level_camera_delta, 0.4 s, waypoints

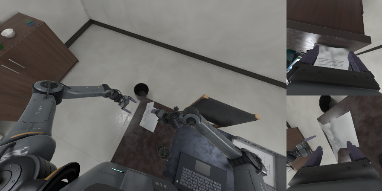R 99 705 119, -35 90 27, 70 45 -56, 79. L -94 822 209, 64 70 -30, 43 0 90, 94. Base. Head 15 69. Camera 1657, 0 93 36, 100 0 0

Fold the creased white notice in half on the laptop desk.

R530502485499534500515 L500500500 E500500
